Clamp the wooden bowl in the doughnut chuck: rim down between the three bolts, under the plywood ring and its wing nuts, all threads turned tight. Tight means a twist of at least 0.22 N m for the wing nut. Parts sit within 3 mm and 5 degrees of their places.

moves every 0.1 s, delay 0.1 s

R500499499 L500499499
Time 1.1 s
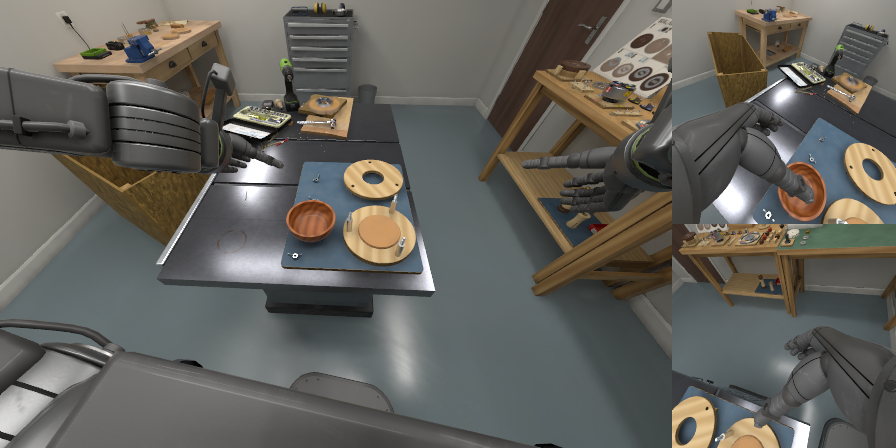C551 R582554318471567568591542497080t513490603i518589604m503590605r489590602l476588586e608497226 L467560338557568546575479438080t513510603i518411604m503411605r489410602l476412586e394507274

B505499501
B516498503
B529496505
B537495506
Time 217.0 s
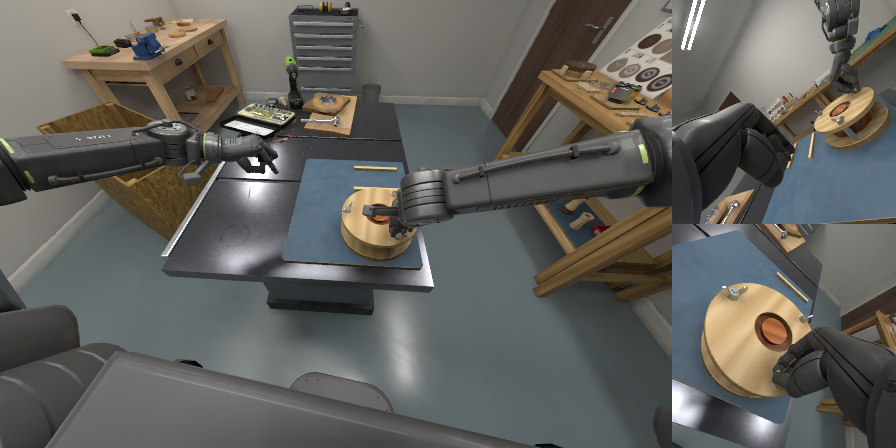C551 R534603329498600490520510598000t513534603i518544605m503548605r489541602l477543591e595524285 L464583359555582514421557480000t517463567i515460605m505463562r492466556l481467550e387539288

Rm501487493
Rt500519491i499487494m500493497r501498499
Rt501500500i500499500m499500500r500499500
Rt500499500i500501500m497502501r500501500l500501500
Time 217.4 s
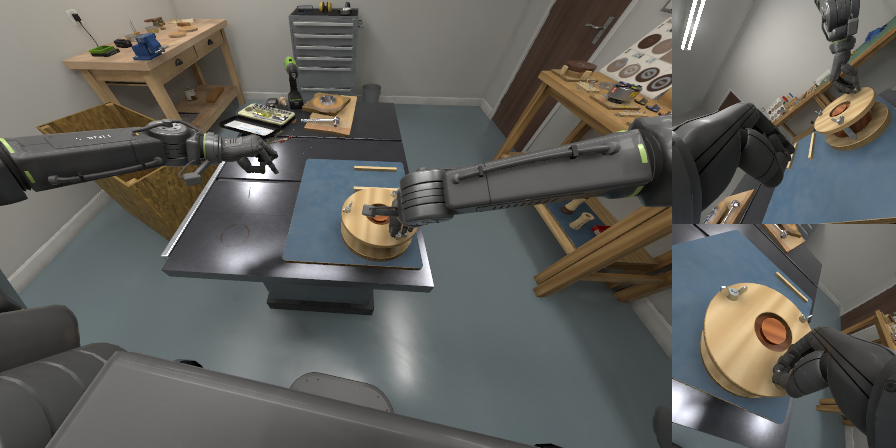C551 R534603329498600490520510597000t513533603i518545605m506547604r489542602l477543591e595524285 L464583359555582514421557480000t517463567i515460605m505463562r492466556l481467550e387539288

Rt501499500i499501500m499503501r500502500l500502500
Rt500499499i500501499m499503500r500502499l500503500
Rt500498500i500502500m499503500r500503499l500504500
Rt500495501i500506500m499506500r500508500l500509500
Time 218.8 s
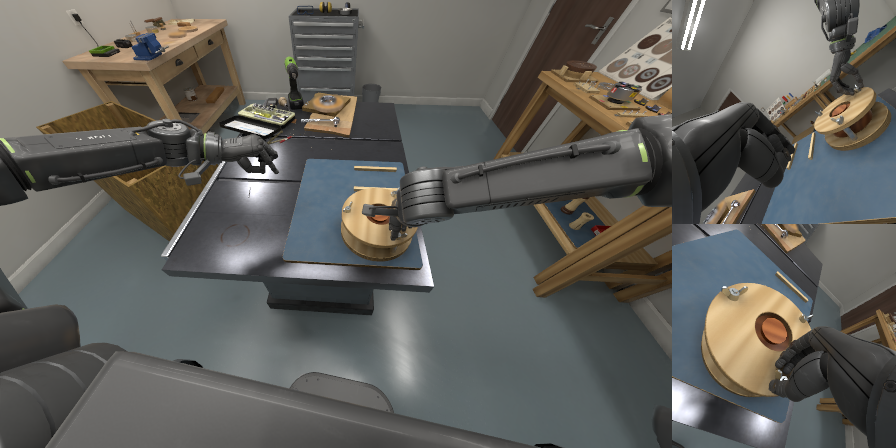C551 R534601329498599490520510597016t512525605i518553605m504554605r489554602l477556591e595523284 L464583359555582514421557480000t517463567i515460605m505463562r492466556l481467550e387539288

R502481498500476500500t500499500i500501500m500501500r500501500l500501500
R503491497499461500500i500501500e523503482
R504497498500450500500t500498500i500501500m500501500r500502500l500502500e526508481
R504500497500442500500i500501500e525511482
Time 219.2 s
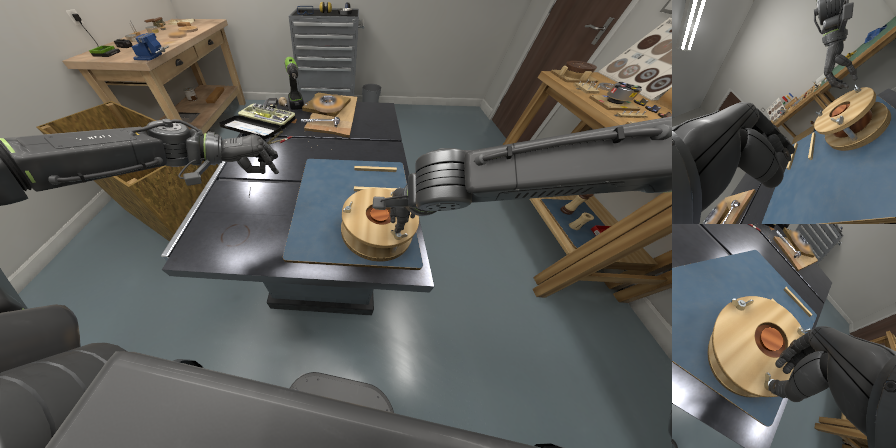C551 R535595328502599489491511599018t512524605i518555605m504555605r489555602l477556591e602522279 L464583359555582514421557480000t517463567i515460605m505463562r492466556l481467550e387539288

R504501497500437501500t500498500i500502500m500502500r500502500l500502500
R504501497500435501500
R504501498501434502500
R504501498501433502500
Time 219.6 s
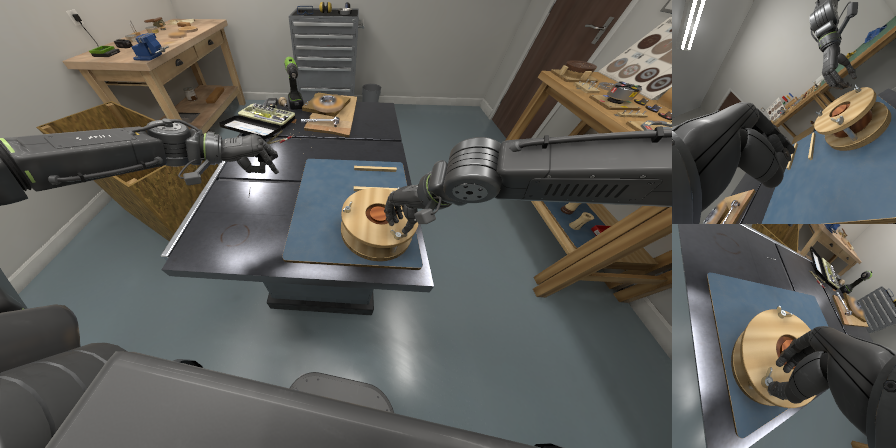C551 R536596328509599492429512569022t512522605i518557605m504556605r489557602l477558591e608529275 L464583359555582514421557480000t517463567i515460605m505463562r492466556l481467550e387539288

R504501497500433501500
R504501496500432501500e491532519
R504501496500432501500e483524523
R504501496500434502500e476511525
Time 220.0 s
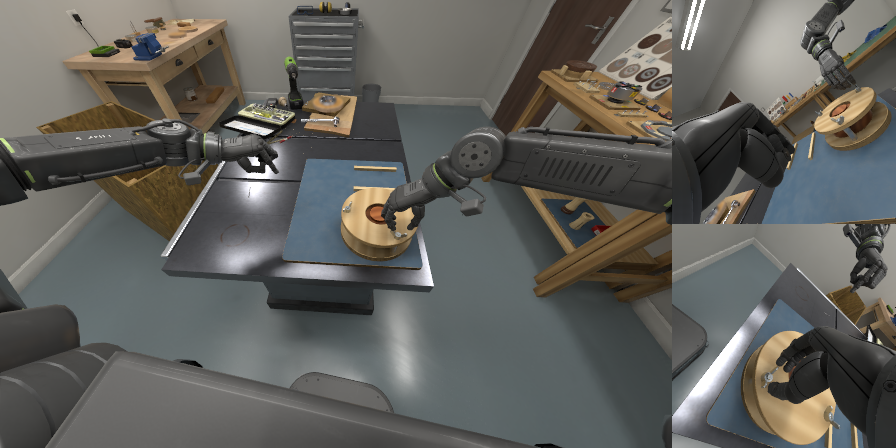C551 R537596327512599500401512501022t512522605i518557605m504557605r489557602l477559591e607540280 L464583359555582514421557480000t517463567i515460605m505463562r492466556l481467550e387539288

R503501496500437501500e469495526
R503501497500442501500e465481524
R503501497500448500500e464474521
R504500498500457500500e463468517
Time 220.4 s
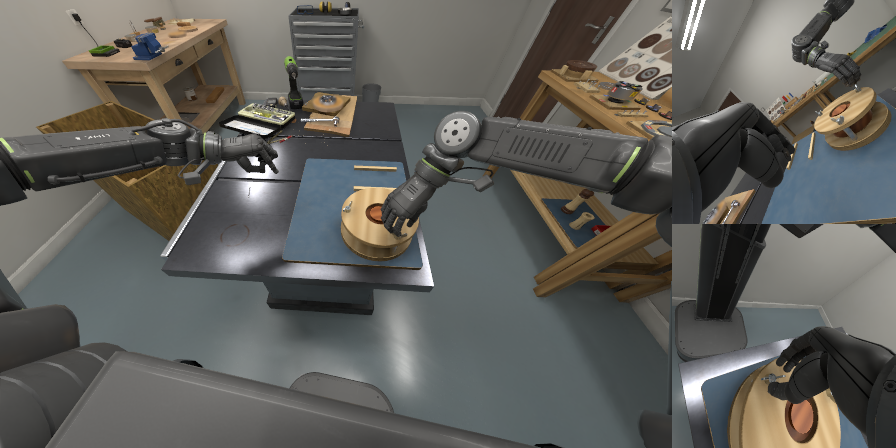C551 R538597327507599507424510436022t512522605i518557605m504557605r489557602l477559591e597536287 L464583359555582514421557480000t517463567i515460605m505463562r492466556l481467550e387539288

R504500498500464499500e463464512
R504500499500473499500e466467508
R503500498501479499500e471473505
hold
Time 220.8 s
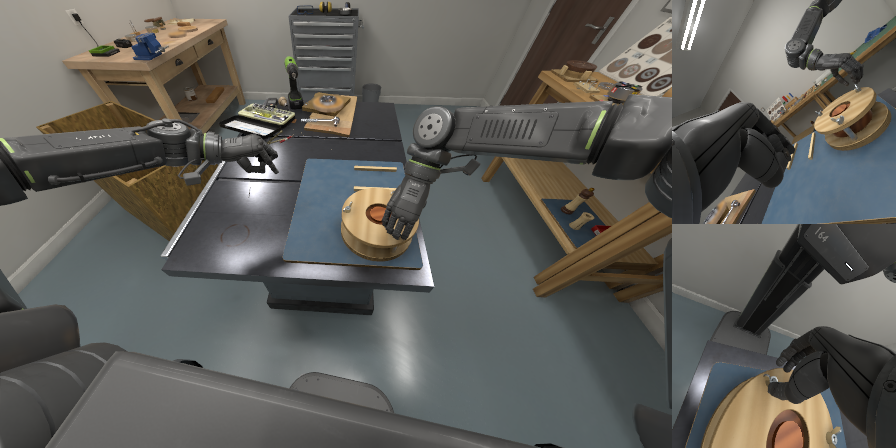C551 R539597326504599509456510411022t512522605i518557605m504557605r489557602l477559591e587525290 L464583359555582514421557480000t517463567i515460605m505463562r492466556l481467550e387539288

R502499499500494500500
R502499499500498500500
hold
hold
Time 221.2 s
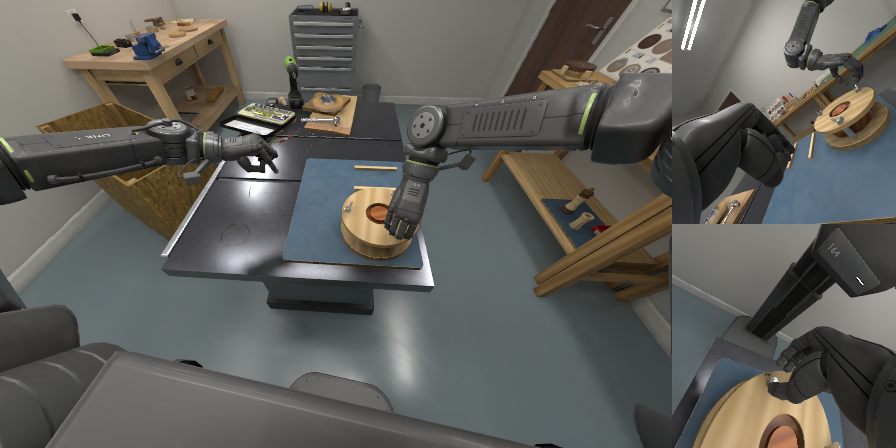C551 R539597326504599510463510408022t512522605i518557605m504557605r489557602l477559591e585523291 L464583359555582514421557480000t517463567i515460605m505463562r492466556l481467550e387539288

hold
R500508497500507500500t501502500i500498500m500499500r500499500l500499500
R501515496500512500500m500498500r500498500l500498500
R501517496500512500500t501507499i500497500
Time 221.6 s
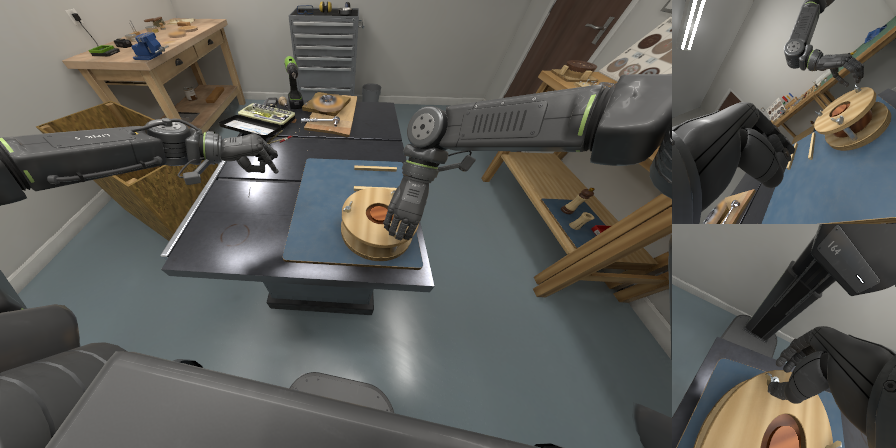C551 R539599326505599509458510410020t513523605i518555605m504556605r489556602l477558591e586524291 L464583359555582514421557480000t517463567i515460605m505463562r492466556l481467550e387539288

R501513497t500503500m500498500r500497500
R500507498500507500500t500505500i500495500m500495500r500494500l500496500e507509500
R500503498500510500500i500495500r500494500e511510498
R500501497500517500500t500504500i500495500m500495500r500494500l500496500
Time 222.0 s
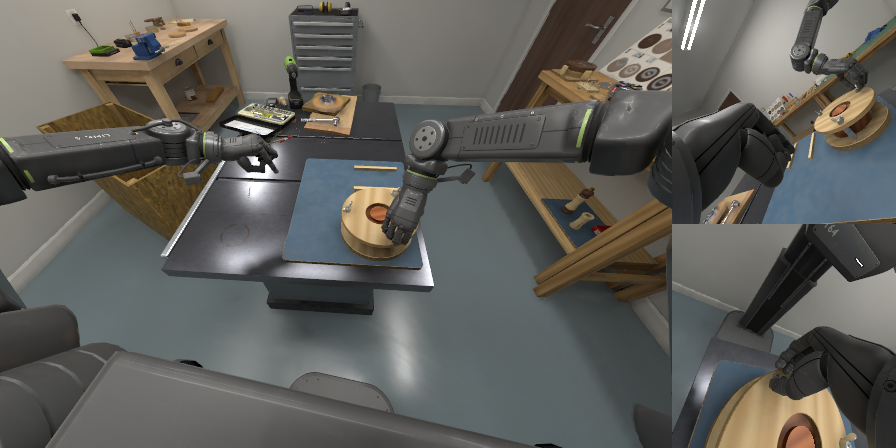C551 R539603326506599509449510415010t513528605i518551605m504551605r489551603l477554591e588527290 L464583359555582514421557480000t517463567i515460605m505463562r492466556l481467550e387539288

R499500497501525500500t499500500i500495500m500495500r500494500l500496500e520510492
R498500496501538500500i500495500m500499500r500494500l500496500e530515486
R497500496501551501500i500494500m500501500r501499499l500496500e538519480
R496500498500562501500t502512496i499495498m500497498r501496498l500493500e539514475
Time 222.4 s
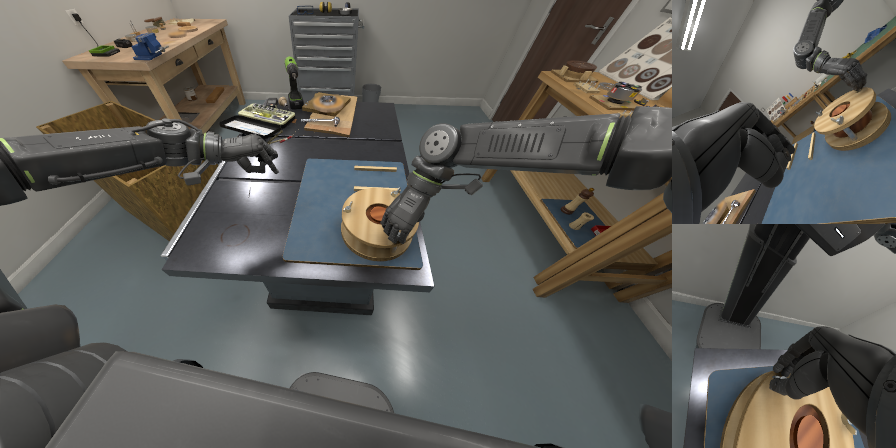C551 R539603325509599507421512440008t512526605i518545606m504550606r489547603l477549591e597531286 L464583359555582514421557480000t517463567i515460605m505463562r492466556l481467550e387539288

R495500499500569501500t504529487i499488493m500491496r501494497e531498474
R495500500500570501500t507540476i499482488m501486493r501492497e520486477
R495499500501566501500t507538475i498481488m501484492r501492496e513481480
R496499500501559502500t506537476e507483485
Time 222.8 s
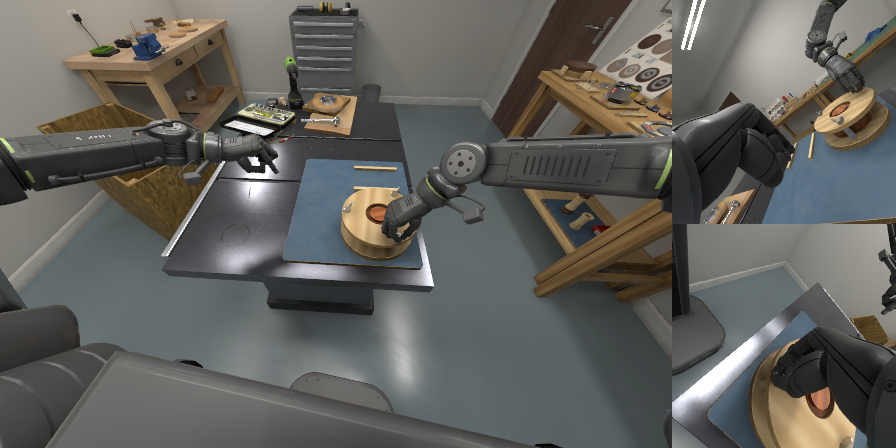C551 R537603325512599499402512512001t513533603i517542604m506550605r489547602l477543591e605528279 L464583359555582514421557480000t517463567i515460605m505463562r492466556l481467550e387539288

R497498501500553502500e502486491
R498498501500546502500e499490496
R498498501500540501500t507537475i498482489r502491496e498497500
R499498501501534500500e499503502
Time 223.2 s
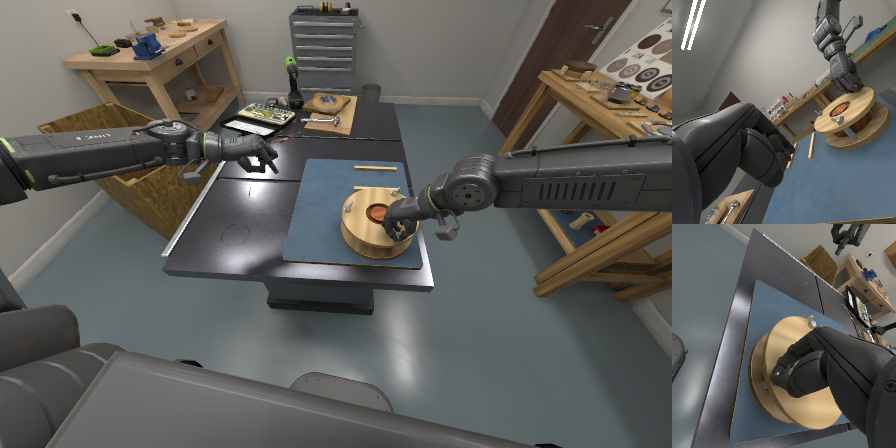C551 R535603325508599493422511562000t511533603i518541603m508549605r489548603l477543591e606525276 L464583359555582514421557480000t517463567i515460605m505463562r492466556l481467550e387539288

R499498502501528500500
R500498501501519500500
Rt509537475i499484490m497484491
R501499500500505500500
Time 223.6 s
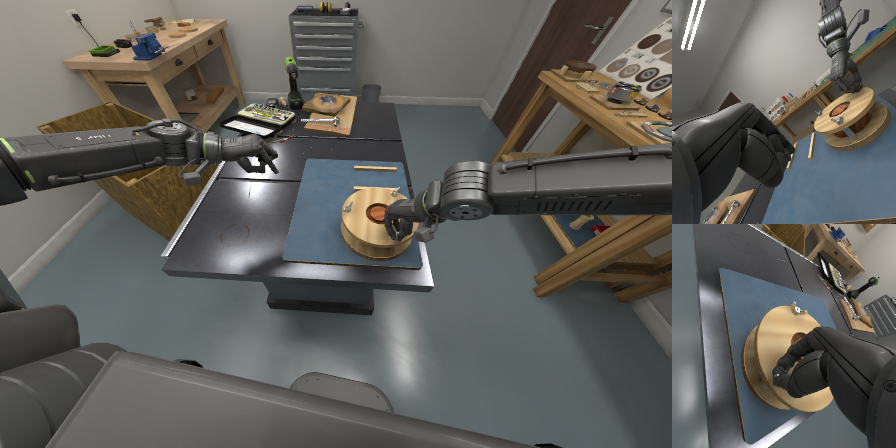C551 R535603326506599492440510579000t509532603i517539603m506550606r490549603l477543591e606526277 L464583359555582514421557480000t517463567i515460605m505463562r492466556l481467550e387539288

hold
Rt515538474i500496498l504499500
Rt513538474i500497499m504485493r501493497l503500500
Rt506522490i500498499m502492497r501496499l501500500
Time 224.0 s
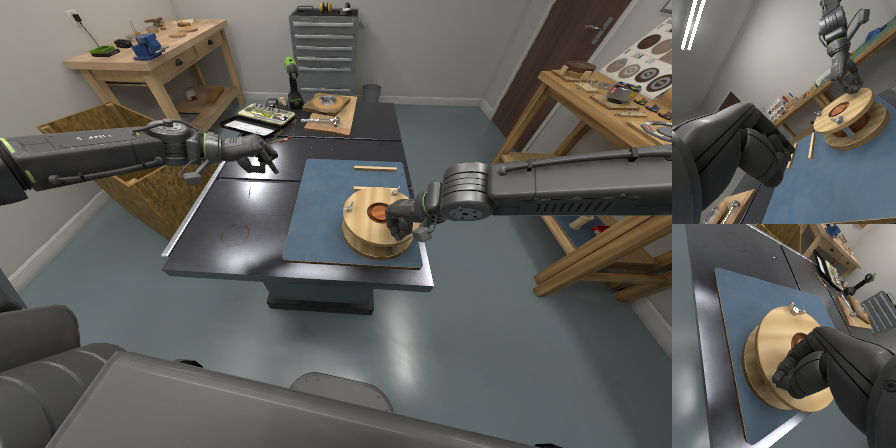C551 R535603326506600492441510580000t507533603i517529597m501551606r489549603l475544592e606526277 L464583359555582514421557480000t517463567i515460605m505463562r492466556l481467550e387539288

Rt499500500i500500499m499500500r500499500l499500500
Rt499498500i500501500m498501500r500501500l499501500
Rt500498500i500502500m499502500r500502500l500502500
Rt501498500i500503501m499503500r500503500l500503500
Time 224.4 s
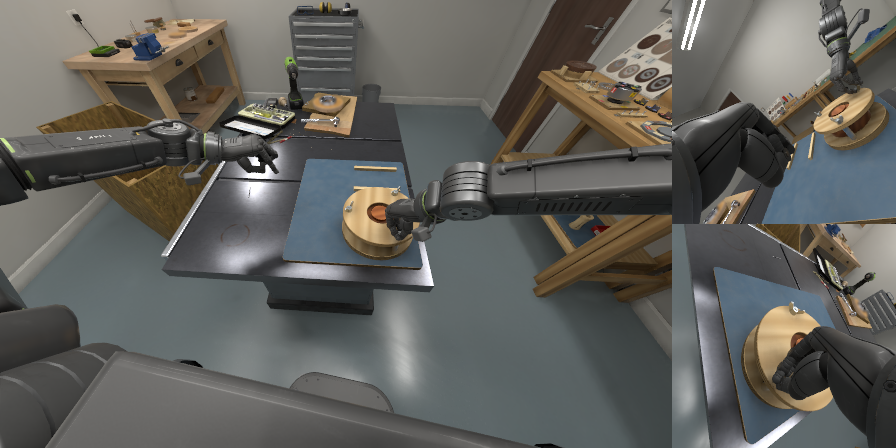C551 R535603326506599492441510580000t505530603i516529596m501552606r489550603l474545592e606526277 L464583359555582514421557480000t517463567i515460605m505463562r492466556l481467550e387539288

Rt501498500i500504501m499503500r500503500l499503500
Rt504495501i500515506m500503500r500504499l502507500
Rt505496501i500523508m502500499l502507500
Rt505497501i501529509l502507500
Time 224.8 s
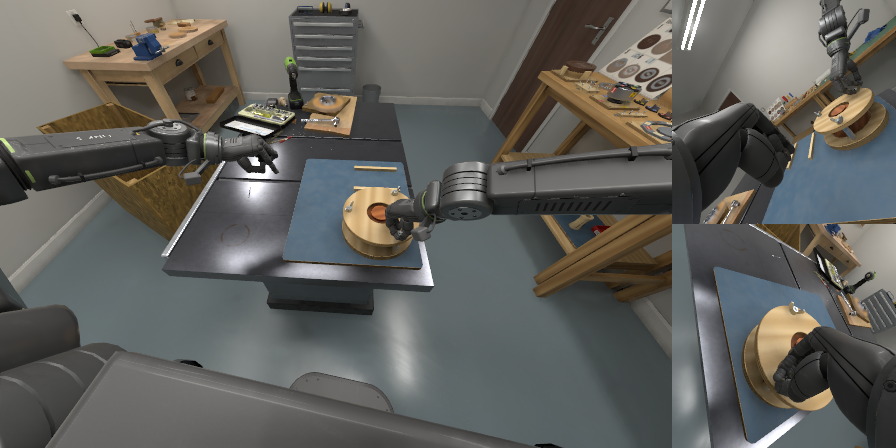C551 R535603326506599492441510580006t508526604i517535597m501555606r489554602l475552592e606526277 L464583359555582515421557480000t517463567i515460605m505463562r492466556l481467550e387539289

Rt504499501i502530509m502499500r501500500l501504500
Ri502511503l501502500
Ri500497500
Ri499492499
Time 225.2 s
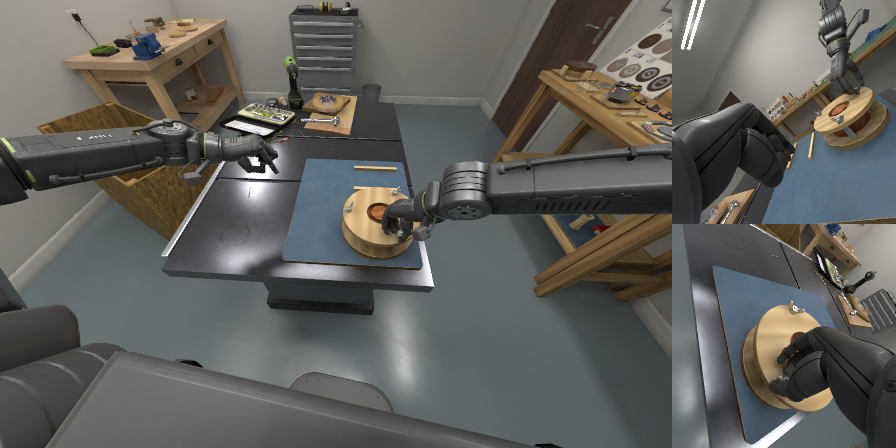C551 R535603326506599492442511580019t512525605i518559606m503554606r490554602l477555592e605526277 L464583359555582514421557480000t517463567i515460605m505463562r492466556l481467550e387539288

hold
hold
hold
R500488499
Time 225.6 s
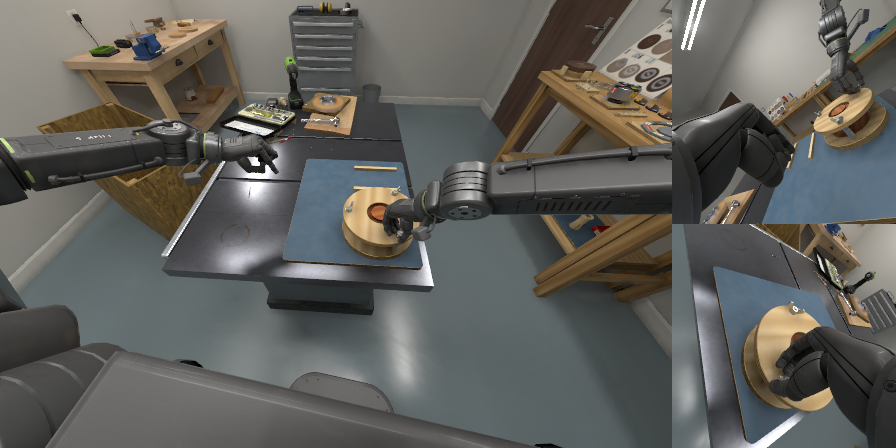C551 R535603326506599492442510580016t512525605i517554605m503554606r490554602l477555592e606526277 L464583359555582514421557480000t517463567i515460605m505463562r492466556l481467550e387539288

R501478502t501499500i500501500m500501500r500501500l500501500
R503475518500501500500
R505481538500503500500t500498500i500502500m500502499r500502500l500502500
R506490556500505500500
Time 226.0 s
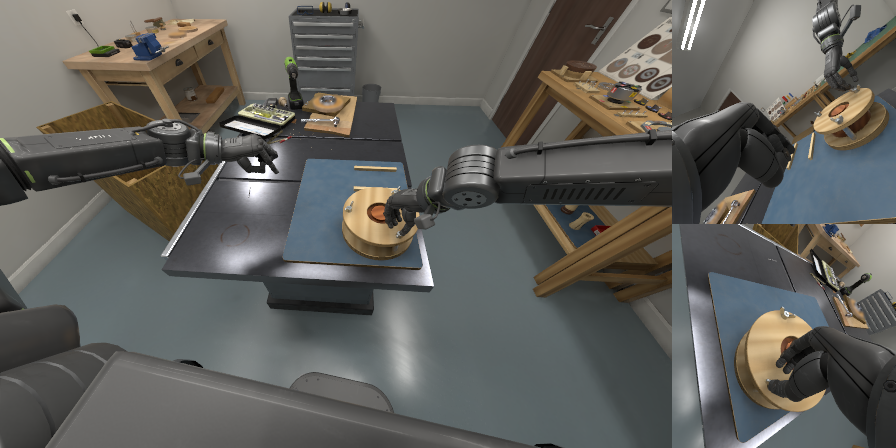C551 R535596331506599491442511581018t513524605i517555605m503555605r490555602l477557592e605523277 L464583359555582515421557480000t517463567i515460605m505463562r492466556l481467550e387539288

R507496566500506500500t500498500i500502500m500502500r500502500l500502500e477511526
R508499567501506500500l500502500e474513528
R508501562501506500500
R507503547501505500500t500499500
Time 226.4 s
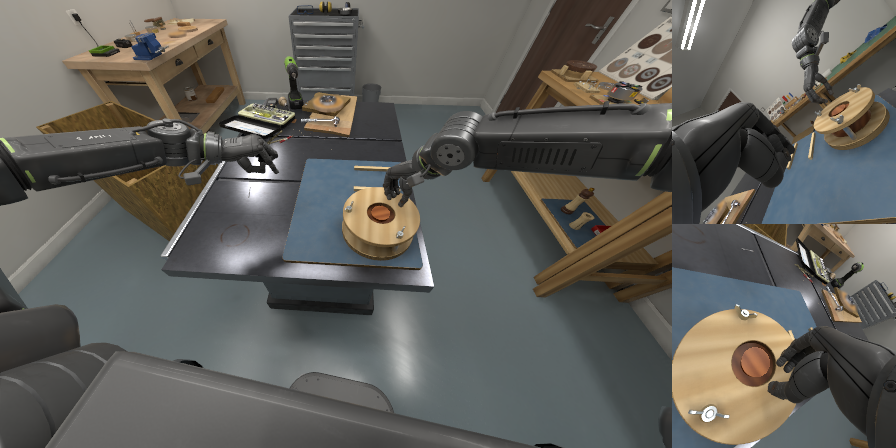C551 R538596353506599490448511585022t513522605i517557605m503557605r490557602l477559592e597527285 L464583359555582514421557480000t517463567i515460605m505463562r492466556l481467550e387539288

R505506531
R503505515
R502503506
hold
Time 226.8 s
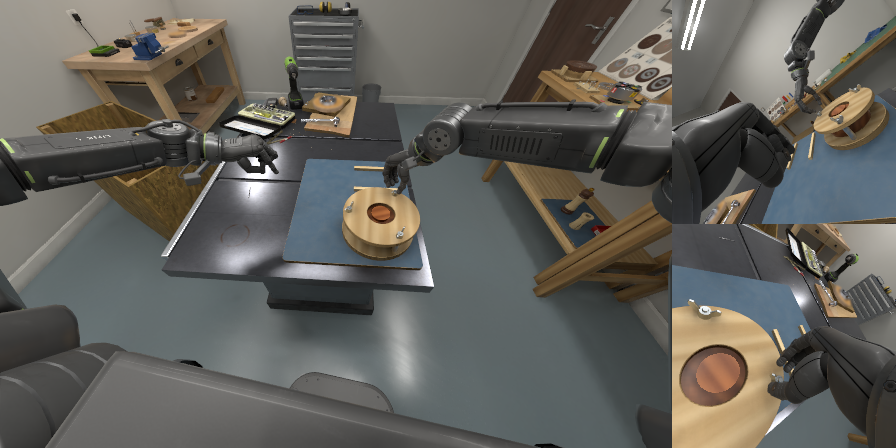C551 R539597361505599490450511586022t512522605i517557605m503557605r490557602l477559592e593531289 L464583359555582514421557480000t517463567i515460605m505463562r492466556l481467550e387539288

hold
hold
R501501501501499500500t500501500i500499500m500499500l500499500
R502503503501497500500t500502500i500498500r500499500
R502509503t500506499m500498500
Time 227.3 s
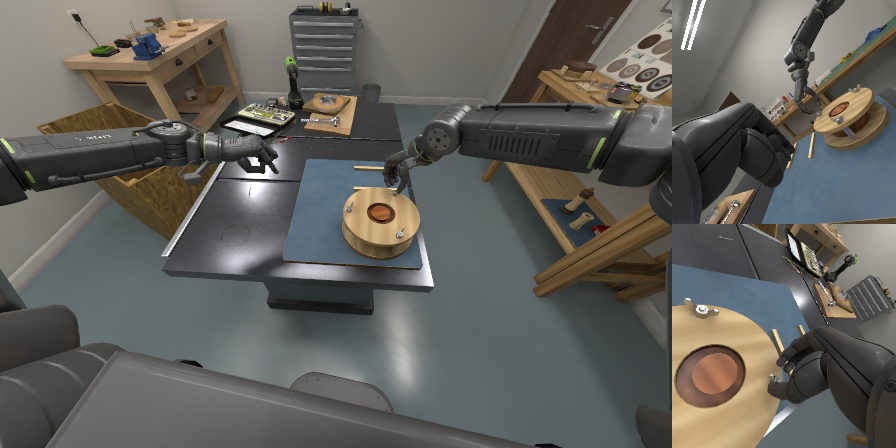C551 R539598362506599491450511586022t513522605i517556605m503556605r490557602l477559592e593531289 L464583359555582514421557480000t517463567i515460605m505463562r492466556l481467550e387539288

R502514502500498500500t500502500r500498500l500498500
R501515500t500505499i500498500
R501512499500500500500t500501500i500498500m500497500r500498500l500497500
R501507499500504500500t500504500i500495500m500495500r500495500l500495500
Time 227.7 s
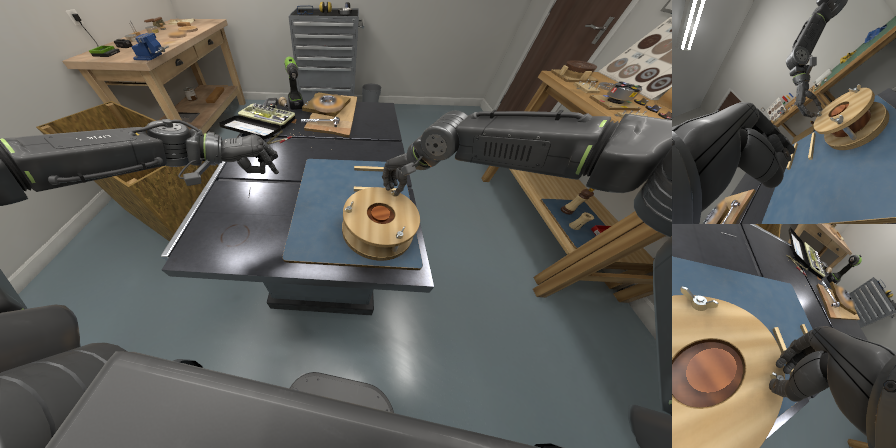C551 R539602363506599491448511585014t513527604i517554605m503554605r490555602l476556592e593535290 L464583359555582514421557480000t517463567i515460605m505463562r492466556l481467550e387539288

R501503499500508500500m500495500l500495500e494494502
R500500500500515500500t500503500i500495500m500494500r500495500l501494500
R500499500500523500500t500504500i500495500m500500499r500495500l501494500
R500499501500535500500t500499500i500495500r500495500l500495500e484488505
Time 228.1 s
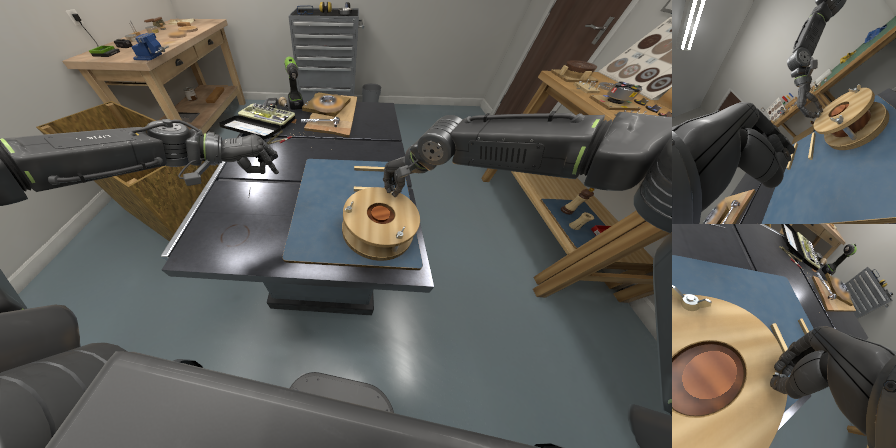C551 R539603363504599490461511591008t512529605i517548605m503551606r490549602l477549592e591532290 L464583359555582514421557480000t517463567i515460605m505463562r492466556l481467550e387539288

R501500503500546500500i500495500r500500499l500495500
R502500504501556500500t502509497i500495498m500497499r500497499l500498500
R503500504501563500500t504527489i499489494m501493497r500495498
R504499504501566499500t507540477i499483489m501489495r500493497e467508516
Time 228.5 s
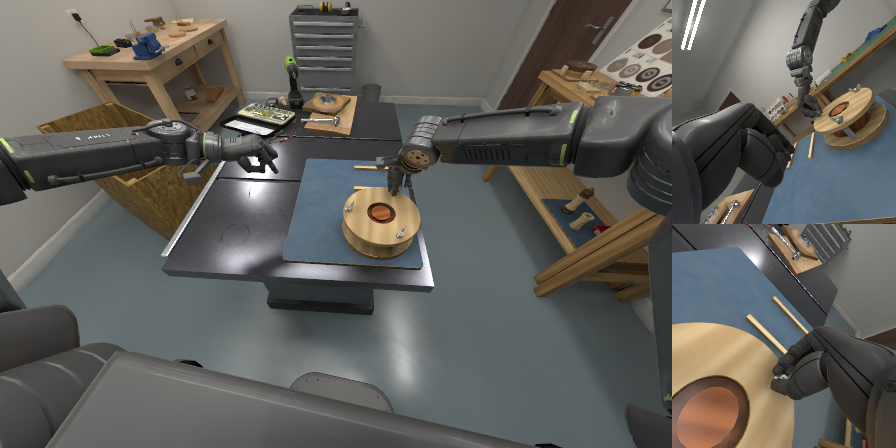C551 R539603364498599489517511598003t511530604i517540603m503551605r489551603l477545592e583527293 L464583359555582514421557480000t517463567i515460605m505463562r492466556l481467550e387539288

R505499504501567499500t508541473i499484490m501486494r501492497e465516518
R506499504501565499500r501492497e463518517
R506499502501561500500e457510514
R505499501500555500500i499486492e455506511
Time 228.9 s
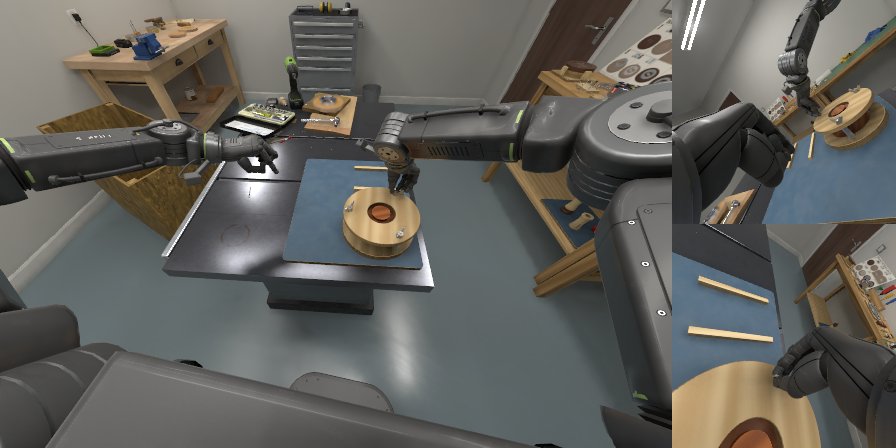C551 R540603366492599493578510561001t510531604i517538602m504550605r490551603l477545592e571532298 L465583359555582514421557480000t517463567i515460605m505463562r492466556l481467550e387539288

R505499500500548500500i499487492m500486493e453500507
R505499499500541500500e453498505
R504499498500535500500e454498502
R503499498501524500500t512540473i499490494r501490496e467500501
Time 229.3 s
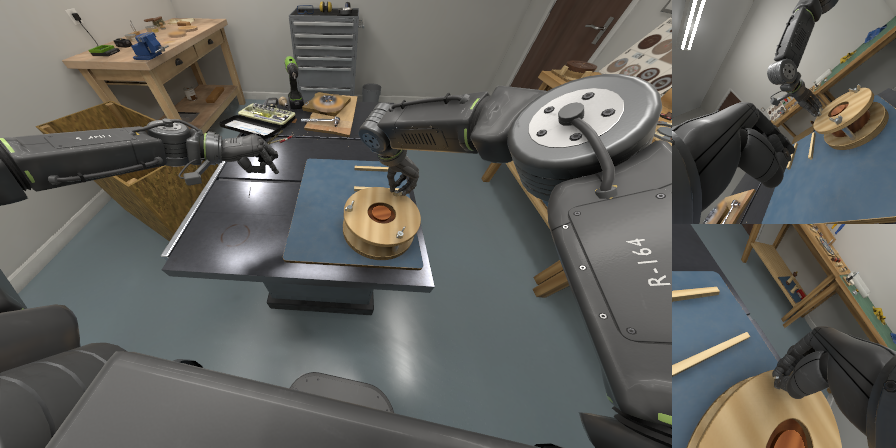C551 R542603366490599497598510516000t508531604i517537601m503551605r490553603l477545592e557530300 L465583359555582514421557480000t517463567i515460605m505463562r492466556l481467550e388539288

hold
hold
hold
R501499498t514540473i499492495r500489495
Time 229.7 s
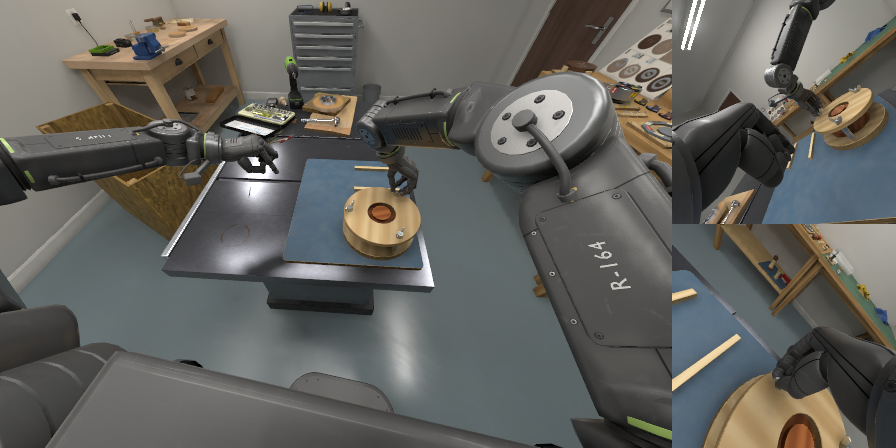C551 R542603367490600499599510506000t507531603i517536601m503552605r490554603l477545592e552530300 L465583359555582514421557480000t517463567i515460605m505463562r492466556l481467550e387539288

hold
Rt508523490i499496498m501492496r500494498
Rt499500500i500499500m500499500r500500501
Rt500499500i501500500m500501500r500501501l500501500
Rt500499499i501501499m500502500r500501500l500502500
Rt501500500i501502500m500503500r500502500l500503500
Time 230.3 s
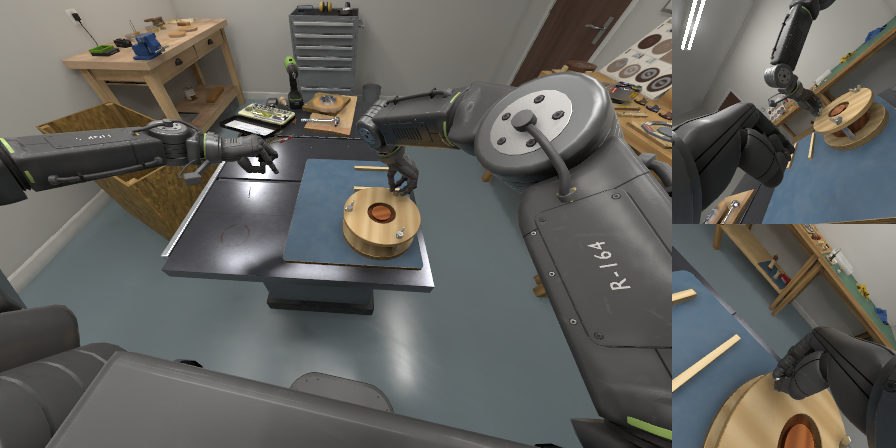C551 R542603367490599499599510505004t506528604i517537602m503553605r490555603l477546592e552530300 L465583359555582514421557480000t517463567i515460605m505463562r492466556l481467550e387539288

Rt501499499i500503500m500503500r500502500l500504500
Rt503496500i501509502m500504500r500504499l500507500
Rt505496501i500511503m500501500l500506500
Rt504498501i500510503m500498500r499501499l500505500
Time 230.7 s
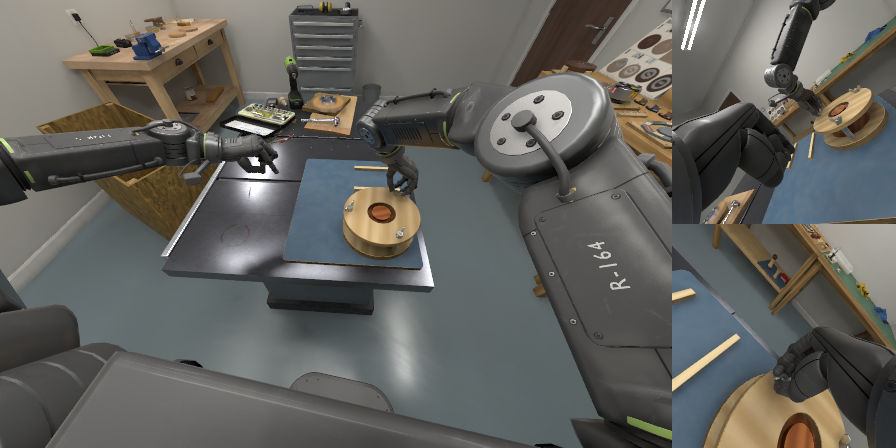C551 R542603367490599499599510505012t508526604i518543602m503557605r490559603l477552592e552530300 L465583359555582514421557480000t517463567i515460605m505463562r492466556l481467550e387539288

Rt503500501i500507502r499498500l500503500
Ri500504501r500496500
Rr500495500
Ri500501500
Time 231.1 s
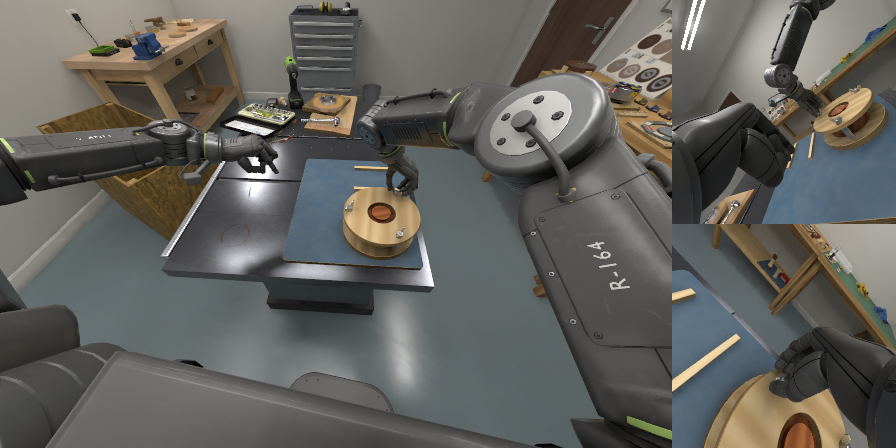C551 R542603367490599499599510505016t512524605i518553605m503554605r490557603l477556592e552530300 L465583359555582514421557480000t517463567i515460605m505463562r492466556l481467550e387539288

Rt501501500i500501500r500496499
hold
Rt502502499r500496499
R501497498
R500485498r500496499e495492497
R499473497500497500500t502501500i500501500l500501500e494483495
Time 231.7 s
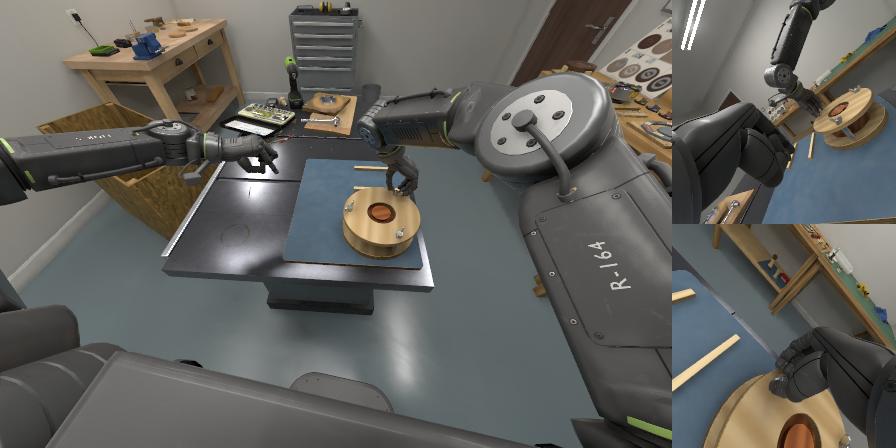C551 R542602366490599499599510505017t512524604i518553605m503554605r489556603l477556592e552529300 L464583359555582514421557480000t517463567i515460605m505463562r492466556l481467550e387539288

R494473494500486500500e502477493
R487482489499473500500t500499500i500502500m501501500r500499500l500502500e517480492
R479492486500457500500r500503500e530482492
R472497483500445501500t499497500i500502500m500502500r500504500l500502500e536485492
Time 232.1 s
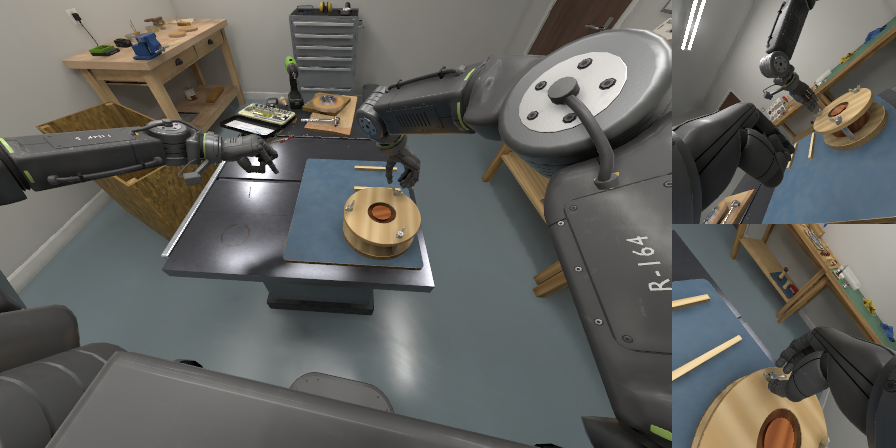C551 R538595364491600496595510530018t513524604i518555605m504555605r489554602l477557592e556521297 L465583359555582514421557480000t517463567i515460605m505463562r492466556l481467550e388539288

R467499480500436501500m500502500r500504500e544494493
R463500478500432501500e549507495
R462500478500430501500i500501500e550519497
R463499478500430501500
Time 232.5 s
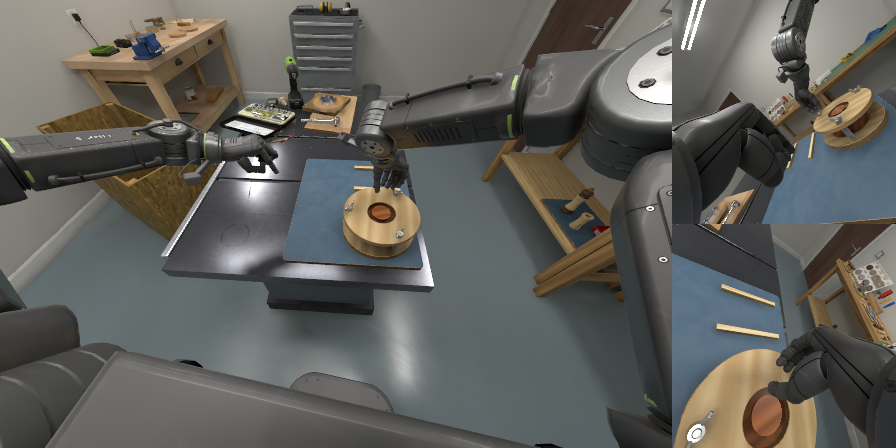C551 R527596358496599490549511587022t513522604i518557605m504557605r489557602l477559592e571521295 L465583359555582514421557480000t517463567i515460605m505463562r492466556l481467550e387539288

R465499479500431501500
R467500479500434501500e524514497
R469501481500440501500e517514499
R473500483500448501500
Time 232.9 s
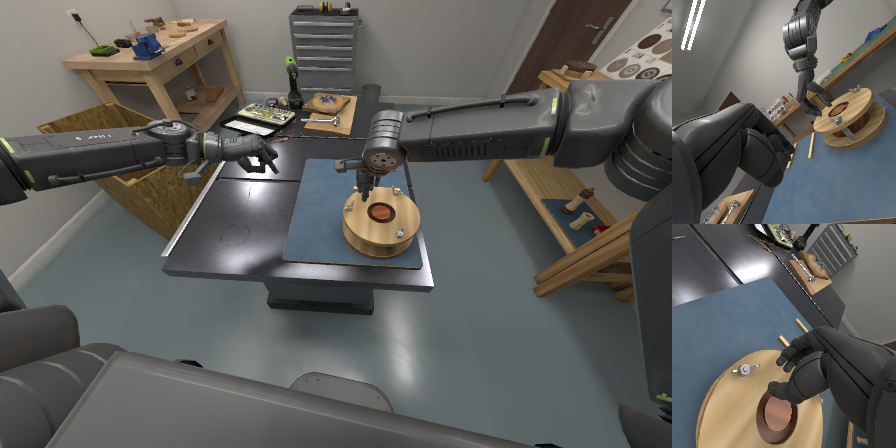C551 R515595351504599490475511596022t513522604i518557605m504557605r489557602l477559592e580526294 L464583359555582514421557480000t517463567i515460605m505463562r492466556l481467550e387539288

R478500486500457501500
R483501488500465501500
R488504491500475501500
R493506494500483501500
